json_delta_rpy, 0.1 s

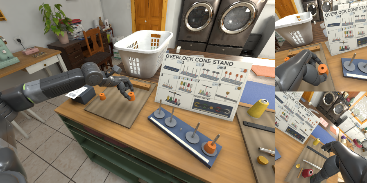R 469 -314 1115, 0 0 -100, 100 0 0, 96, tips 15 -12 123, 21 106 124, 4 106 125, -13 107 122, -28 104 102. L 511 280 943, 5 -46 -89, -99 -10 -1, 17, tips 15 -24 124, 15 -68 125, 7 -45 63, -10 -42 56, -22 -42 51. Base. Head 25 35. Camera 117 38 1338, 69 35 -63, 43 -90 -4

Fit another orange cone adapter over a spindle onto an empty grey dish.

{"right": {"position": {"x": -0.1, "y": -0.3, "z": -0.1}}, "left": {"position": {"x": -6.2, "y": -21.1, "z": 4.5}, "rotation": {"roll": 0.0, "pitch": 0.2, "yaw": -0.5}, "grip": 0.02}}
